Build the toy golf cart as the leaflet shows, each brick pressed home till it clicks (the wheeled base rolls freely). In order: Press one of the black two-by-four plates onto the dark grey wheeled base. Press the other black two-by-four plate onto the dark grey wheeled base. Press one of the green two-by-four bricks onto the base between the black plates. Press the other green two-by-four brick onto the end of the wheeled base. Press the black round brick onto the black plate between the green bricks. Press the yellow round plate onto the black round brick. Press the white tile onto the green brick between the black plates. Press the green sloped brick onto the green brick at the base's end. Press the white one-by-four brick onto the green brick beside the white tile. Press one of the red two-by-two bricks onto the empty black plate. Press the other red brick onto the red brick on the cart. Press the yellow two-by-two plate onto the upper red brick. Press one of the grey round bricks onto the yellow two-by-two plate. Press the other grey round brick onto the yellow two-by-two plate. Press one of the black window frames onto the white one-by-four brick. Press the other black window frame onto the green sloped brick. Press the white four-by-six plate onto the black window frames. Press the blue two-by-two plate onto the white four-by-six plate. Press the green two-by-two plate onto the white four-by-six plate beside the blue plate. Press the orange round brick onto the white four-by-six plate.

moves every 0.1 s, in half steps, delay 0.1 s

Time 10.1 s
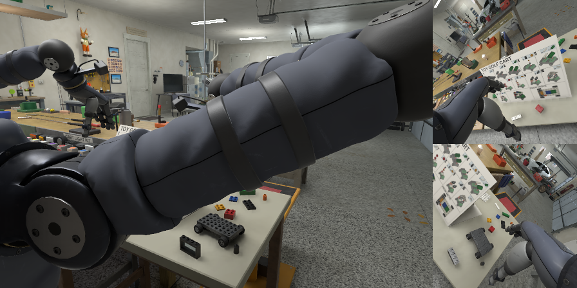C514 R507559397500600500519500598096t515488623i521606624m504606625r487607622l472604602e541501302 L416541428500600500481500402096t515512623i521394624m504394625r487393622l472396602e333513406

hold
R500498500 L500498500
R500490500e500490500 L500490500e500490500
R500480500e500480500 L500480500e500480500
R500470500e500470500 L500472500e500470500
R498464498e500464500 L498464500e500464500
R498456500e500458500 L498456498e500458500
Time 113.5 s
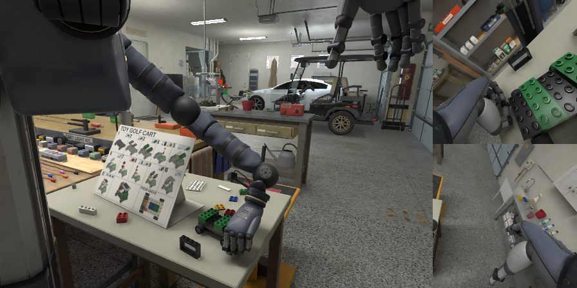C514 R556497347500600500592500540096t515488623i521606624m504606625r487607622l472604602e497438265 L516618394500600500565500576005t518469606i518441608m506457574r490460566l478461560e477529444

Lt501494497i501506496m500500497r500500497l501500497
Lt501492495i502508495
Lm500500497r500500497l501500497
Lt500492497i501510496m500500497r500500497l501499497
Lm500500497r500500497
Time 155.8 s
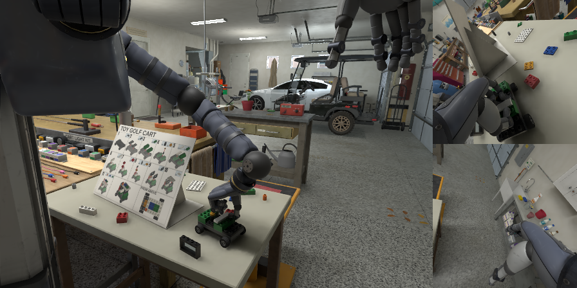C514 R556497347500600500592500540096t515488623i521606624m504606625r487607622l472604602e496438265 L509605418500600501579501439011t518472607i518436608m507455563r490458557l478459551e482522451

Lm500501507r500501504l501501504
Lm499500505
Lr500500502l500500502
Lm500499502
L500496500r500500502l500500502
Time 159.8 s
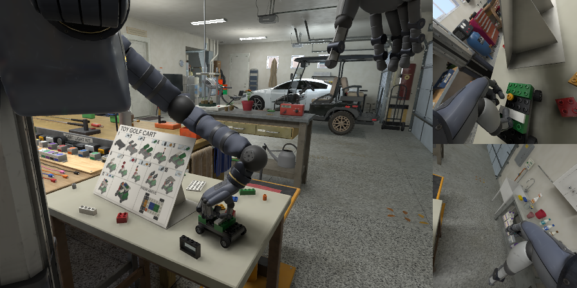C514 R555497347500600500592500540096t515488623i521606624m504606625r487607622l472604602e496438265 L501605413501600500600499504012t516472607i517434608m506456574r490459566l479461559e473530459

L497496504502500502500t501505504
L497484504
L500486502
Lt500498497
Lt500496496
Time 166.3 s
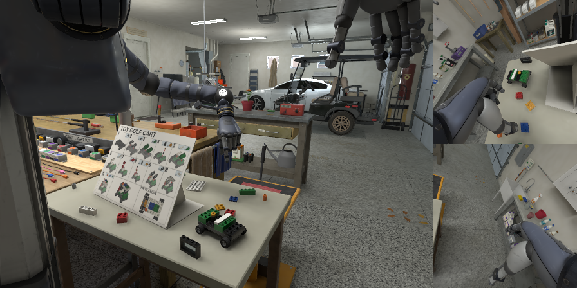C514 R555497347500600500592500540096t515488623i521606624m504606625r487607622l472604602e496438265 L509571465499600499478500598052t515499624i515408625m506456575r490460566l478461560e434510506

L520532560502434498500
L523530557500434498500e468494507
L525530555500432500500
L528528552500432500500
L531526546502434498500
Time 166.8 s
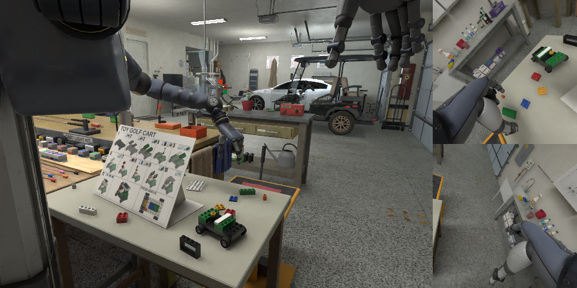C514 R555497347500600500592500540096t515488623i521606624m504606625r487607622l472604602e496438265 L515580481499600499424500565052t515499624i515408625m506456575r490460566l478461560e424509508

L538524539502434498500
L542520530500434500500
L539516519500446500500
L535510508502462498500
L520504503502480498500
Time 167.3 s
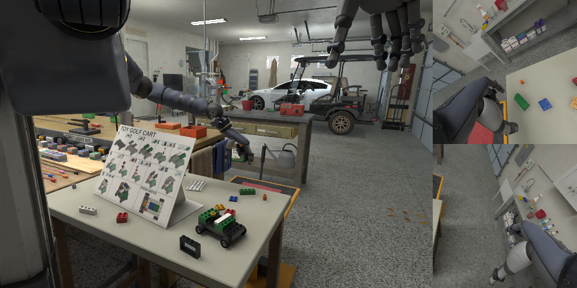C514 R556497347500600500592500540096t515488623i521606624m504606625r487607622l472604602e496438265 L525585490499600499401500514052t515499624i515408625m506456575r490460566l478461560e426513506

L506502499
hold
hold
hold
hold
Le505488507
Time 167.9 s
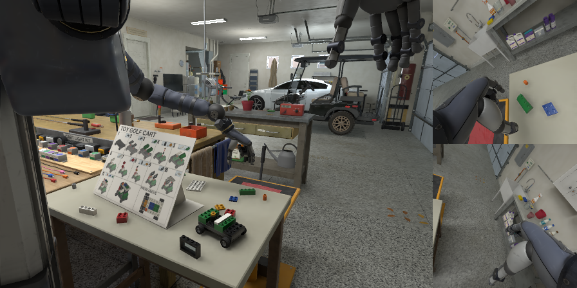C514 R555497347500600500592500540096t515488623i521606624m504606625r487607622l472604602e496438265 L527585490500600500400500508052t515499624i515408625m506456575r490460566l478461560e427515505

L500500500500500502500e514468515
Le517458517
Le518458515
Le518460513
Le520458512
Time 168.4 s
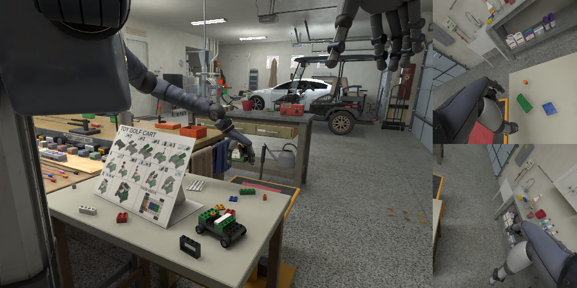C514 R556497347500600500592500540096t515488623i521606624m504606625r487607622l472604602e496438265 L527586490499600500400499508052t515499624i515408625m506456575r490460566l478461560e431507508

Le523458510
Le523460508
Le523462506
Le524460504
Le528462501
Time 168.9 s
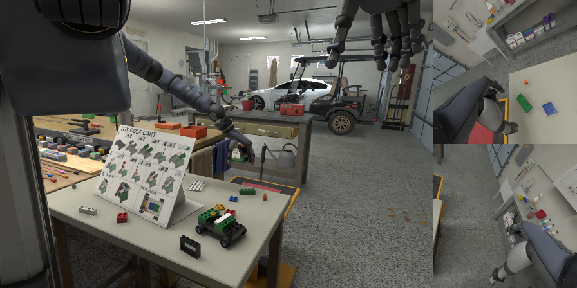C514 R555497347500600500592500540096t515488623i521606624m504606625r487607622l472604602e496438265 L527586490499600500400499508052t515499624i515408625m506456575r490460566l478461560e437496510

Le529464499
Le525466498
Le527466497
Le527470495
Le519480495
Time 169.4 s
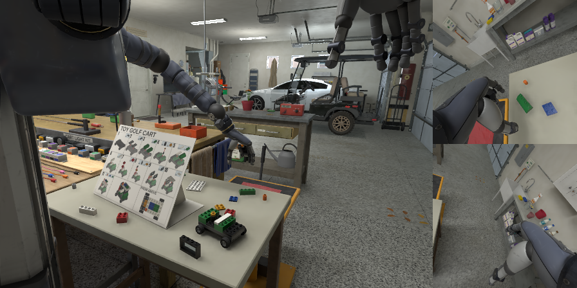C514 R555497347500600500592500540096t515488623i521606624m504606625r487607622l472604602e496438265 L527586490499600500400499508052t515499624i515408625m506456575r490460566l478461560e444486510

hold
hold
hold
L511506496500488498500
L524520492500478498500e503544492
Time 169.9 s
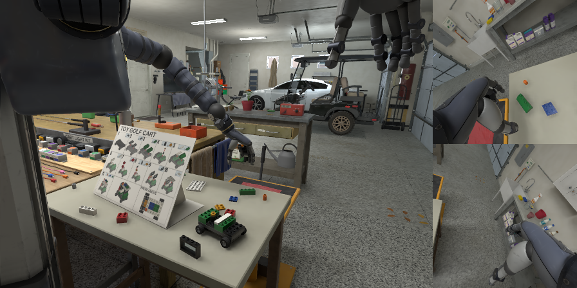C514 R556497347500600500592500540096t515488623i521606624m504606625r487607622l472604602e497438265 L527586490499600500400499508052t515499624i515408625m506456575r490460566l478461560e446484510

L530550491502476500500e520564479
L535574486502480500500e526578468
L522578490500488498500e522572467
L509566494500494498500
L502546498
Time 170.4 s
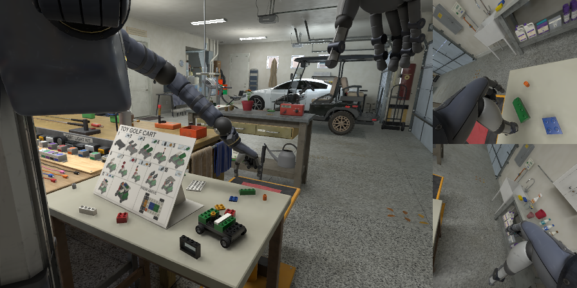C514 R556497347500600500592500540096t515488623i521606624m504606625r487607622l472604602e496438265 L534600487500600500400500491052t515499624i515408625m506456575r490460566l478461560e451500504

L498530500
L500514500
hold
L500500500
hold
